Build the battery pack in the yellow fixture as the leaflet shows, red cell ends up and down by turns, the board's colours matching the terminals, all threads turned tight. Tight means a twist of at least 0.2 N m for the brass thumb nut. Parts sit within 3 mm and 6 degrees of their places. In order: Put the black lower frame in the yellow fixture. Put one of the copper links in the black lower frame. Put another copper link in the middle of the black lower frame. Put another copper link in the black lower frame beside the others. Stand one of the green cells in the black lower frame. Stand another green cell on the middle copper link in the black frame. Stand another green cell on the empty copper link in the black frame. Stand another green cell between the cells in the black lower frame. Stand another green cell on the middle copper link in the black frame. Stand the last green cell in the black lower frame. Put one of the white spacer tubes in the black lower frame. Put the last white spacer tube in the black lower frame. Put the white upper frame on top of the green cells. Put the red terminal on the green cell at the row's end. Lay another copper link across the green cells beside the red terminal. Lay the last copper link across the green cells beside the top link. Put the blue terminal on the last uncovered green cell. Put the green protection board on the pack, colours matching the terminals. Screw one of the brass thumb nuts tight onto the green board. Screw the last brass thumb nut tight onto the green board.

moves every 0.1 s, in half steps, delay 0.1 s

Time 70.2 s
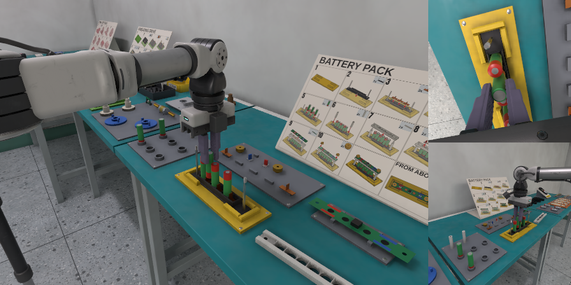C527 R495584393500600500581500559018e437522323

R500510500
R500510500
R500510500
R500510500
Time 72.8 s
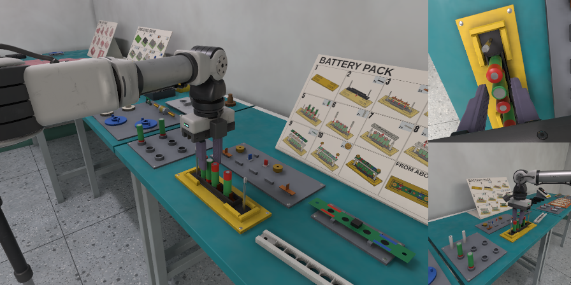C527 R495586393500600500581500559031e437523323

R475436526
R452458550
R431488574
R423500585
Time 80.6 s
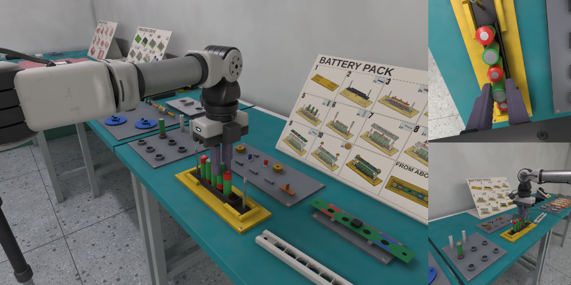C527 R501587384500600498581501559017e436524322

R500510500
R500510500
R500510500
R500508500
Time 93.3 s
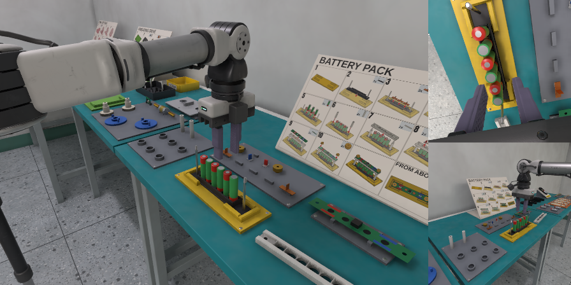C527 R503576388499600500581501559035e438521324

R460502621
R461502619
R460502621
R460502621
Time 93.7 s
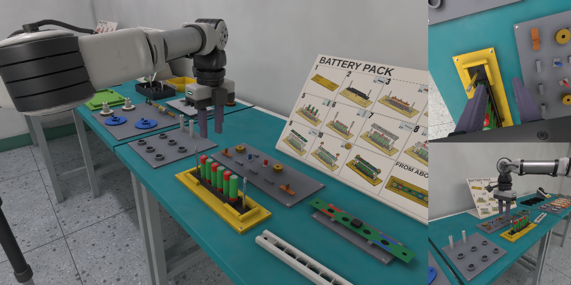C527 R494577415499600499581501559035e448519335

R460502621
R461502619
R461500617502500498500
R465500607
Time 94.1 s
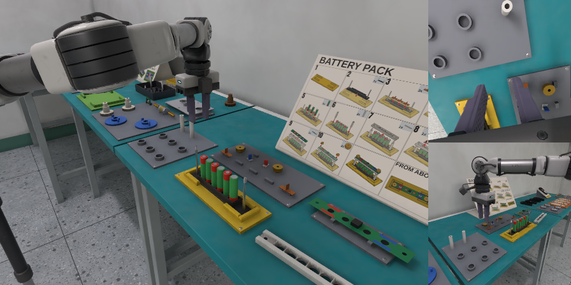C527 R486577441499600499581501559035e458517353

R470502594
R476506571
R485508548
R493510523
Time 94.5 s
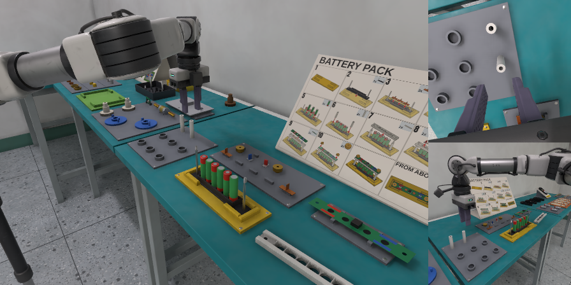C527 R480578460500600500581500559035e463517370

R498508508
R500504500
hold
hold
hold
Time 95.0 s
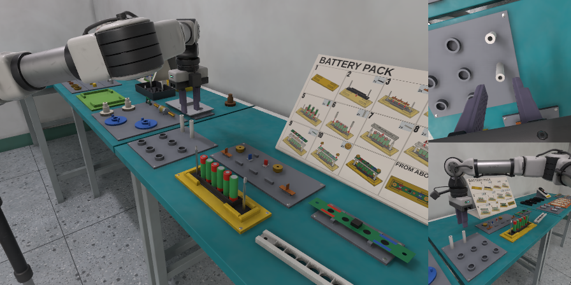C527 R479579461500600500581500559035e464518372

R502514500
R502528498
R502536498
R500540500
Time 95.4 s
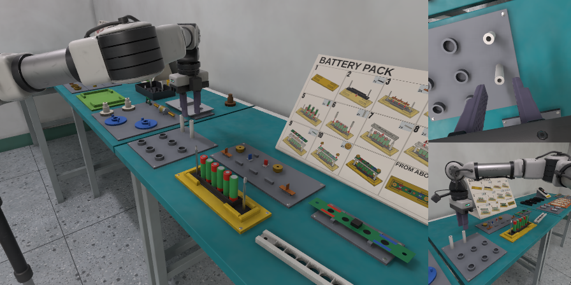C527 R480583461500600500581500559035e464519372

R500538500
R500534500
R500524500
R500514500
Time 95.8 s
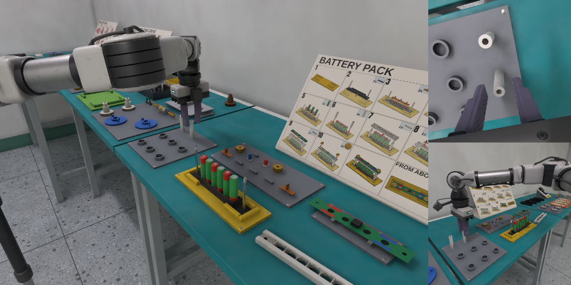C527 R480591461500600500581500559035e464523372

hold
hold
R500500500500500500475
hold
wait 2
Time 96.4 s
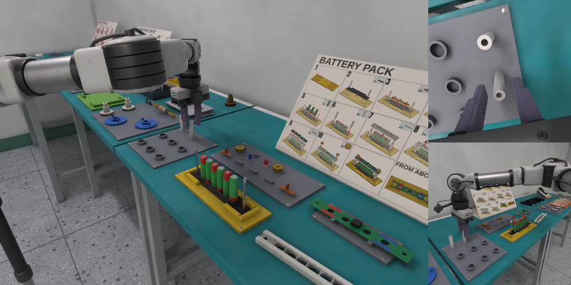C527 R480592461500600500581500559034e465524372

hold
hold
hold
hold
R500480500
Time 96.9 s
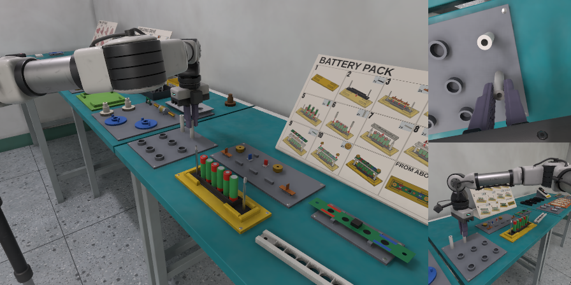C527 R480592461500600500581500559013e465524372

R498456498
R501432484
R503422464
R508438428e478476435
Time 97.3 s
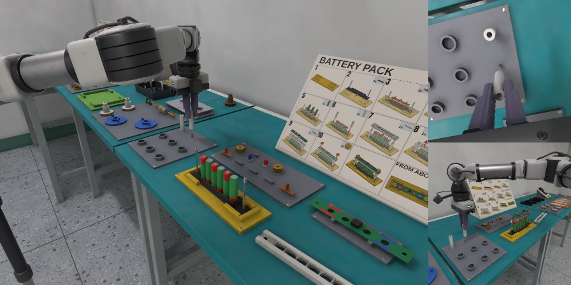C527 R480581459500600500581500559013e464519371

R514462397e469490406
R515476381
R513478378
R513480378
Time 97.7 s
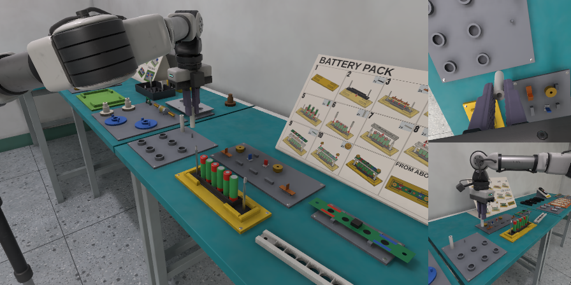C527 R482573437500600501581499559013e457516353

R514480383
R514482395
R512486409
R507492430498500500500
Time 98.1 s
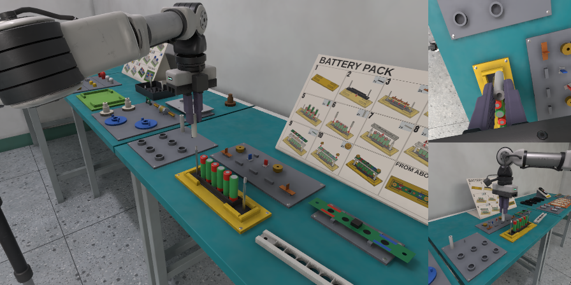C527 R485568412500600501581500559013e445515333

R505500452
R505506476
R502508492
hold
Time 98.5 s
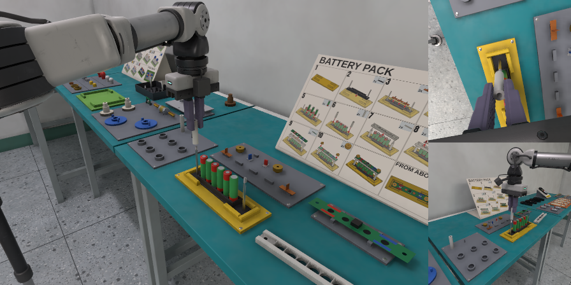C527 R486568403500600500581500559013e439516326

hold
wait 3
R500502502
R502504502
R502508500
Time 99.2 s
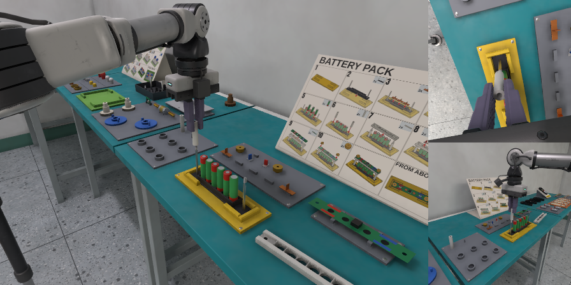C527 R486569404500600500581500559013e439516326

R502510500
R500510500
R500510500
R500508500
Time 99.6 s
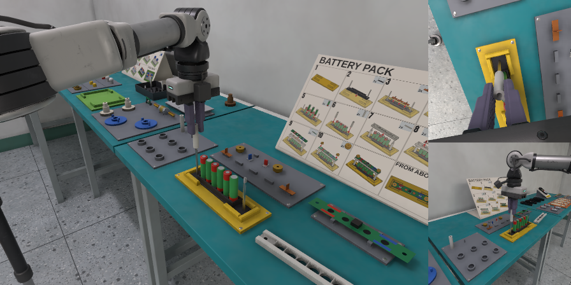C527 R486571404500600500581500559013e440517327

R500504500
hold
hold
R500520500
R500542500
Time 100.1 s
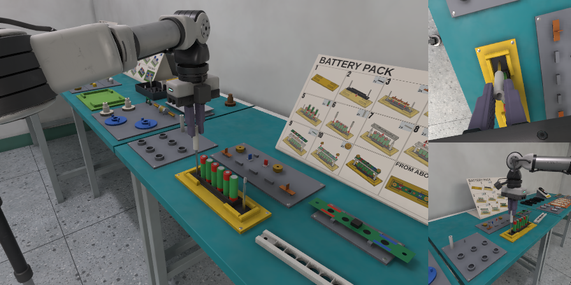C527 R486572404500600500581500559013e440518326

R500558500
R502560500
R500558500
R500550500500500500513
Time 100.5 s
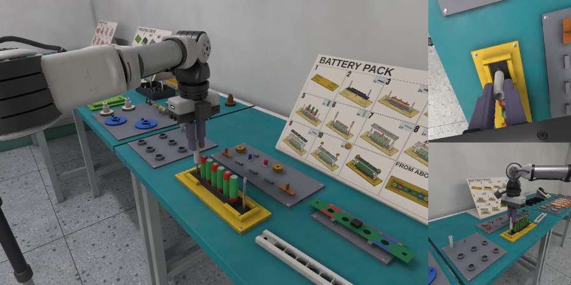C527 R487583404500600500581500559013e440523326

R500532500
R500514500
hold
hold
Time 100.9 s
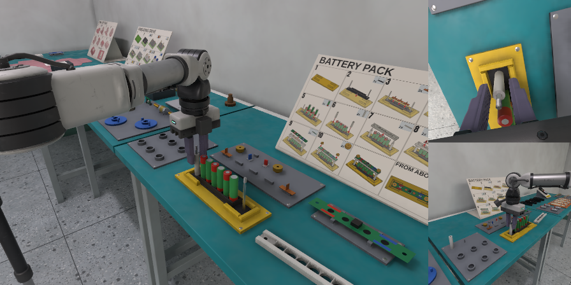C527 R486591404500600500581500559026e441526326

hold
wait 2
R500480500
R500454500
R499424504
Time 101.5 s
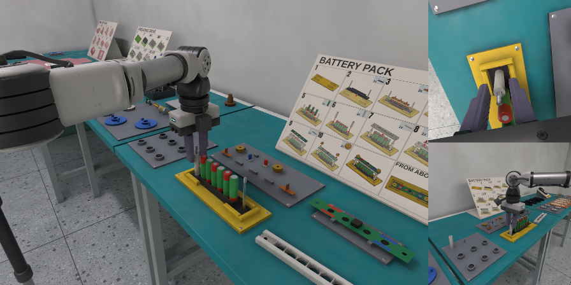C527 R486588404500600500581500559026e441526326

R495410515500500500508
R487438559
R476478601
R472502623
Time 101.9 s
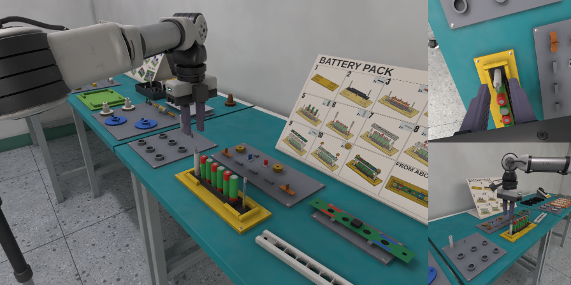C527 R484573412500600500581500559026e442517329

R472508623
R472508623502500500500
R470510625
R472510625
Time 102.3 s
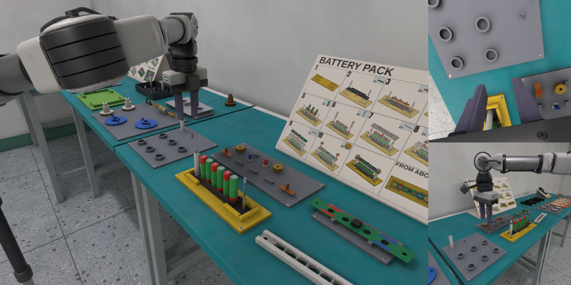C527 R478575439500600500581500559034e455515349

R473510621
R475508609
R478506595
R482510572
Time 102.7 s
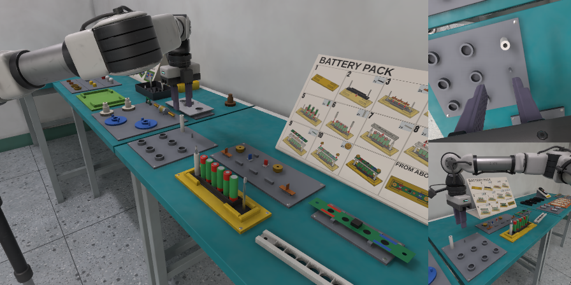C527 R473577465500600500581500559034e463515372

R489512549
R495510526
R498508508
hold
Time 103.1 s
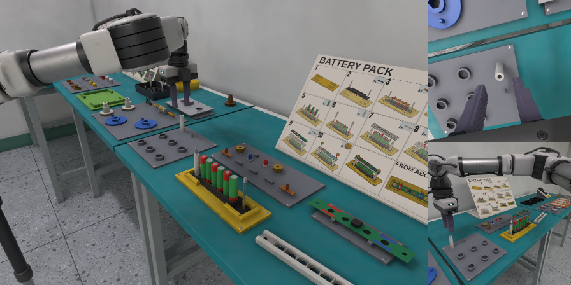C527 R471579474500600500581500559034e465517383

R500502498
hold
hold
R500514500
R500528500
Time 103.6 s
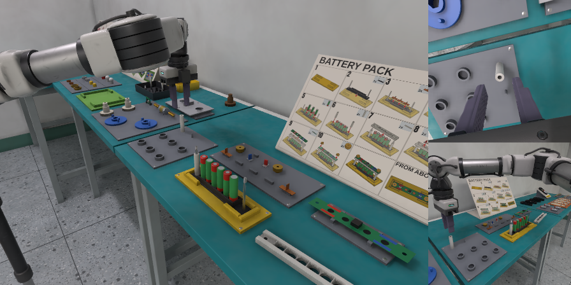C527 R470579474500600500581500559034e465517383

R502536498
R502538498
R500538500
R500534502
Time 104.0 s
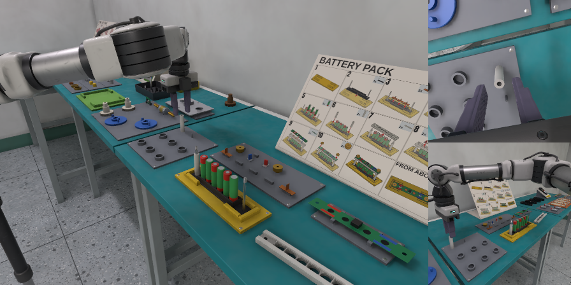C527 R471586473500600500581500559034e465520383

R500524500
R500514500
hold
hold
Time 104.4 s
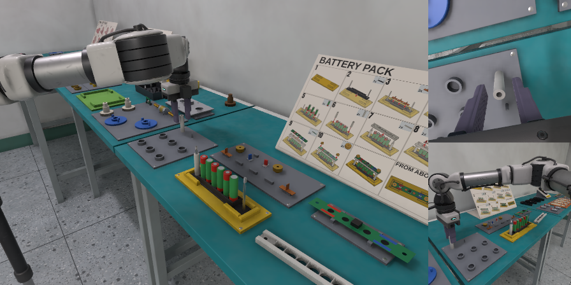C527 R471592473500600500581500559034e466523384

R500500500500500500475
hold
hold
hold
hold
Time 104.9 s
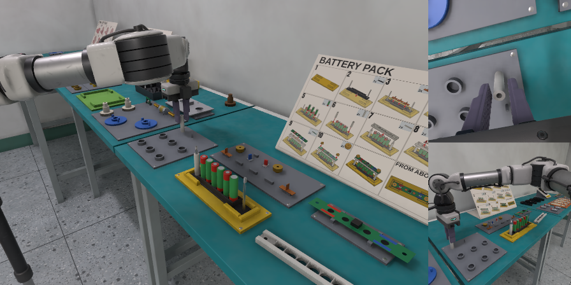C527 R471592473500600500581500559016e466523384

hold
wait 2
R500480500e500498500
R501456496
R505434483
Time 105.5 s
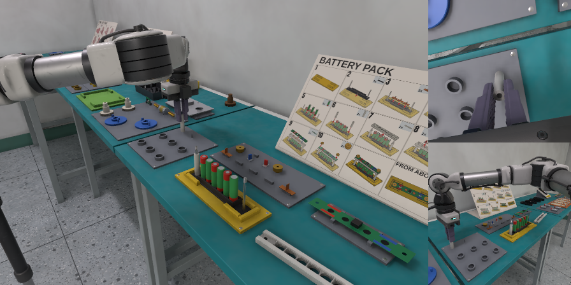C527 R471591474500600500581500559013e466523383

R513424464
R528442430
R539470402
R546486387
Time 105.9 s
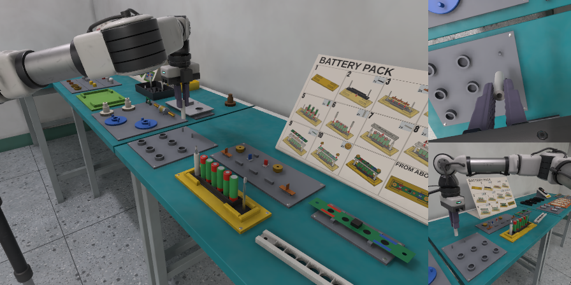C527 R474577465500600500581499559013e464516375

R545490384
R544490386
R546490387
R546488387
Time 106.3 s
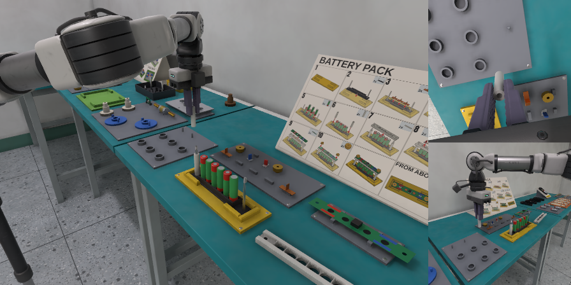C527 R484574440500600501581500559013e457516353

R544488386
R546488387
R547488385
R546488387
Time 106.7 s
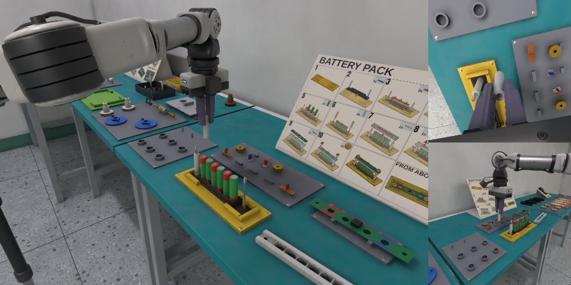C527 R494571415500600501581500559013e448517337

R546488387
R546490387
R544490388
R540490400
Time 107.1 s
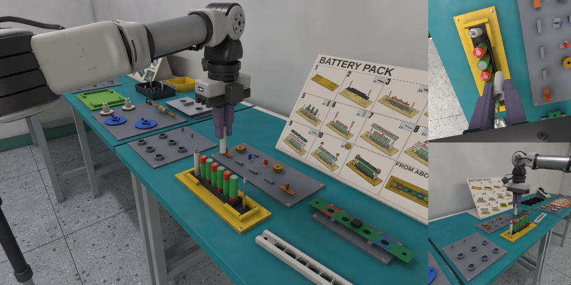C527 R504569390500600501581500559013e440518326

R535490415
R527498436
R519504455
R510508478
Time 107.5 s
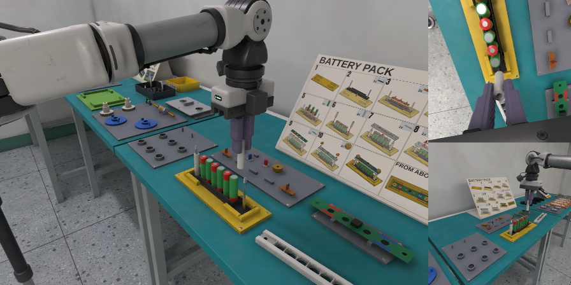C527 R511567371500600501581500559013e436518322

R503508494
R500504500
hold
hold
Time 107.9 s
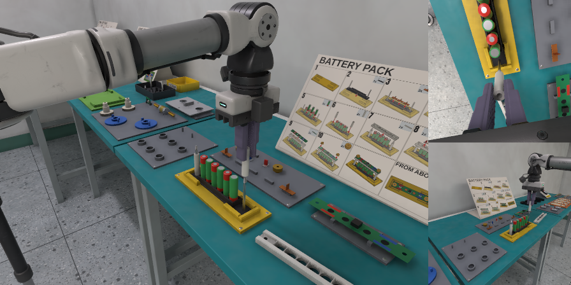C527 R512569368500600500581500559013e435519322

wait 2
R500502500
R500506500
R500510500
R500510500
R500510500
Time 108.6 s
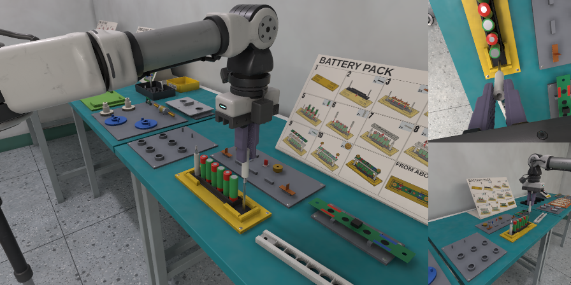C527 R512570368500600500581500559013e435519322

R500510500
R500510500
hold
hold
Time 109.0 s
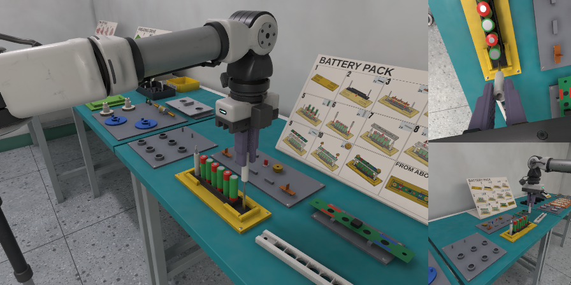C527 R512572368500600500581500559013e435521321

hold
R500520500
R500542500
R500556500
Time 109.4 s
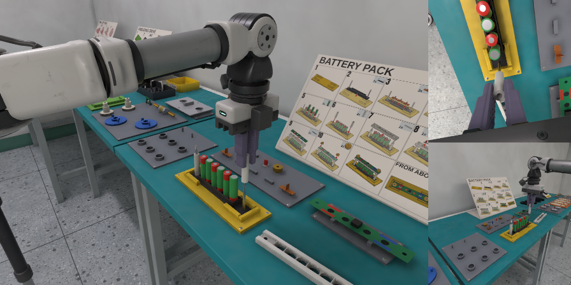C527 R512573368500600500581500559013e435521321

R500560498
R500558500
R500550500500500500513
R500532500
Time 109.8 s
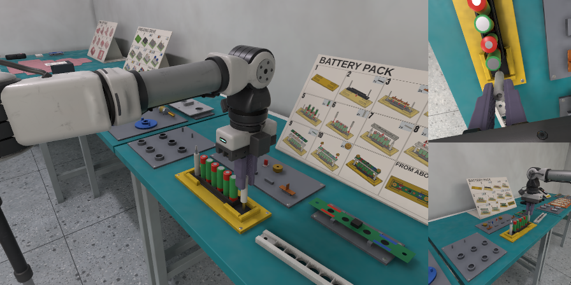C527 R512586368500600500581500559013e435527320

R500514500
R500504500
hold
hold
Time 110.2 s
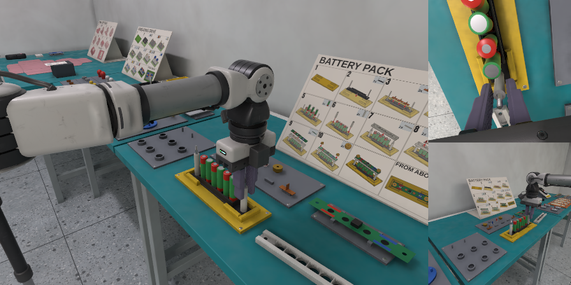C527 R512591368500600500581500559026e436530320

hold
hold
hold
R500482500
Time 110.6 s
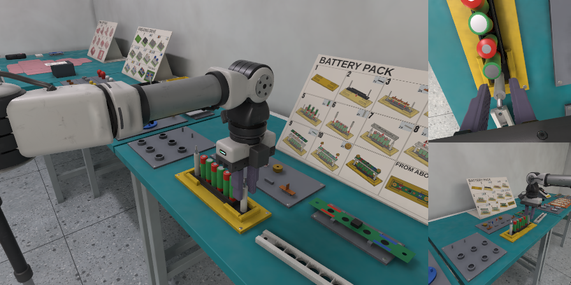C527 R512591368500600500581500559026e436530320

R503462496500500500526
R512448482
R525450464500498500500
R545478437500494500500
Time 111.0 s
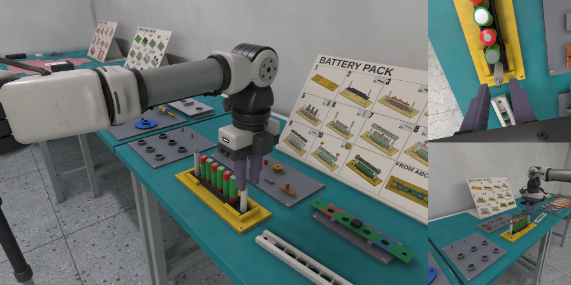C527 R514582365500600500581500559026e435526321

R557510415500492500500
R563526408500490500500
R562526408500488498500
R557524417498490498500
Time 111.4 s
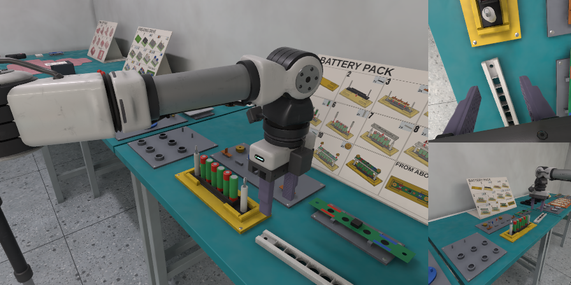C527 R526584348500600501576500564052e438527323

R548524430498494500500
R536522448498496500500
R525520464
R514514482500498498500
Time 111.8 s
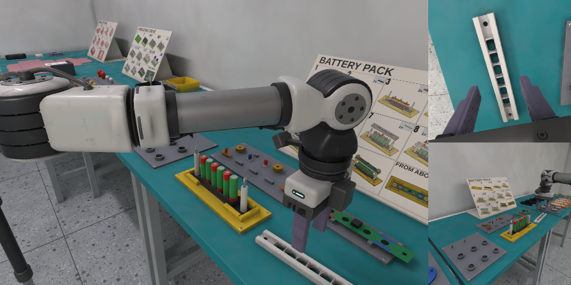C527 R535588334499600500573500568052e445530329

R505510495
hold
hold
hold
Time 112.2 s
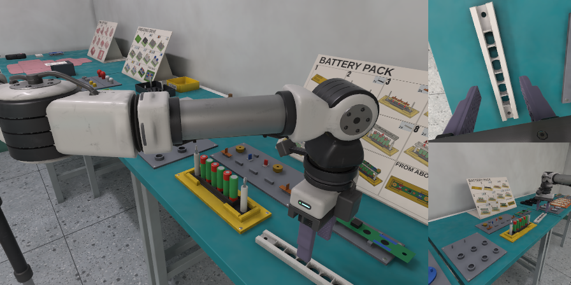C527 R536590332500600501573499568052e446532331

R498512502
R495526503
R496538501
R498540500
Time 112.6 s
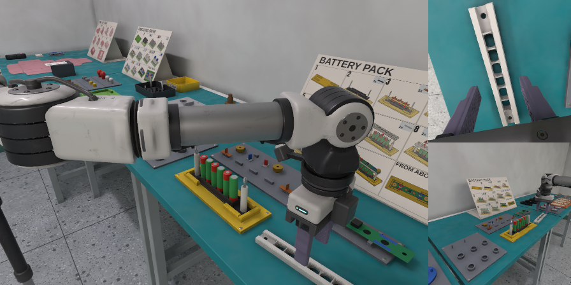C527 R536594333500600500573499568052e445533330

R500540500
R500534500498500500500
R500522500
R500512500
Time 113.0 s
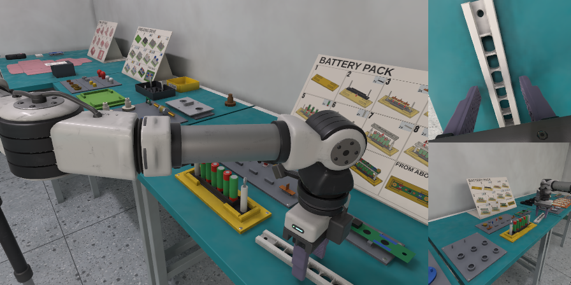C527 R536602333500600500573500568052e445537330

hold
hold
R500500500500500500473
hold
hold
